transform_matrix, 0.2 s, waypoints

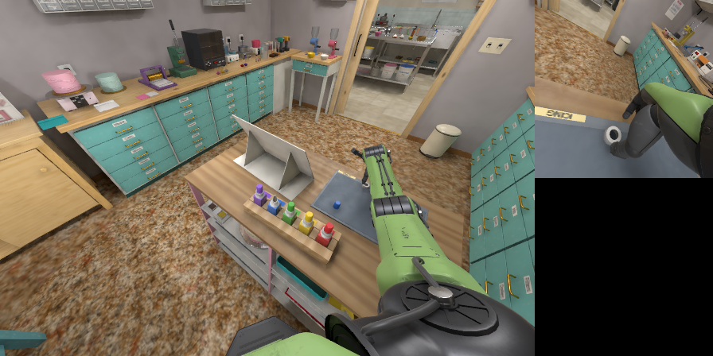R 537 -650 61, 0 0 -100, 21 -98 0, 30, tips 15 16 124, 15 78 126, 7 44 74, -10 40 66. Base. Head -17 46. Camera 127 -25 665, 66 -21 -72, -30 -95 0
matrix: 0.978 0.208 -0.001 0.537 0.208 -0.978 0.000 -0.650 -0.001 0.000 -1.000 0.061; gripper: 0.030; thumb: 0.015 0.016 0.124; index: 0.015 0.078 0.126; middle: 0.007 0.044 0.074; ring: -0.010 0.040 0.066
base: 0.000 0.000 0.000
head: -0.301 0.801

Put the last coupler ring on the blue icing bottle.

matrix: 0.979 0.206 -0.002 0.537 0.206 -0.979 -0.002 -0.650 -0.002 0.002 -1.000 0.061; thumb: 0.015 0.015 0.124; ring: -0.010 0.040 0.065
